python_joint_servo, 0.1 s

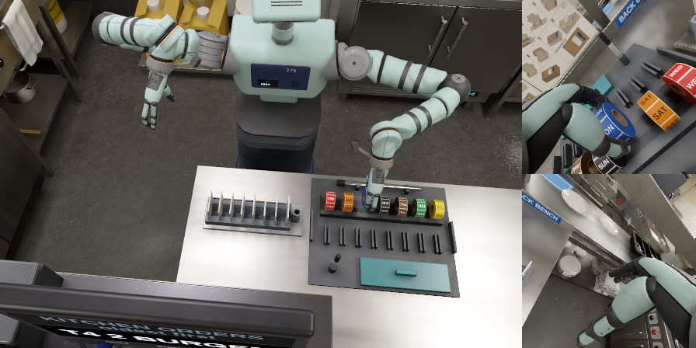R joints 131 95 -75 118 -131 131 -157, 396 -299 363, 0 0 -100, 92 -39 0, 81, tips 13 -10 103, 18 89 104, 3 90 105. L joints 56 90 -42 128 88 -81 82, 467 291 102, 0 0 -100, -100 2 0, 52, tips 13 -8 105, 20 -72 105, 5 -73 105. Torso joints 231. Base. Camera 1071 10 1249, -50 -4 -87, -8 100 0
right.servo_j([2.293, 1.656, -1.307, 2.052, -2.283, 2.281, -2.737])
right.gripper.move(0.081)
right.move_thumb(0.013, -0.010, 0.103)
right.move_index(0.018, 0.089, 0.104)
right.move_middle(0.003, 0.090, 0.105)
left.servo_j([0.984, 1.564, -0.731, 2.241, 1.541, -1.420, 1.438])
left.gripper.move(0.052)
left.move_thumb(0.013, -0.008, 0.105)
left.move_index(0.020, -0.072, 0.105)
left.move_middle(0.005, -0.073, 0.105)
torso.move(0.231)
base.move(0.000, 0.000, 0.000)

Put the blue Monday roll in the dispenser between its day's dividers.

right.servo_j([2.291, 1.655, -1.307, 2.051, -2.283, 2.279, -2.737])
left.servo_j([1.111, 1.519, -0.728, 2.221, 1.667, -1.541, 1.491])
left.gripper.move(0.037)
left.move_thumb(0.013, -0.027, 0.102)
left.move_index(0.019, -0.063, 0.105)
left.move_middle(0.006, -0.063, 0.103)
